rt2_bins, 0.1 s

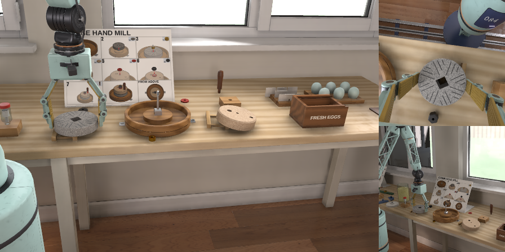R 423 -204 33, 0 0 -100, 0 100 0, 143. Base. Camera -761 -343 586, 88 -18 -43, -18 -98 4

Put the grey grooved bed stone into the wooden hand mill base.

0 128 128 128 128 128 128 98 128 128 128
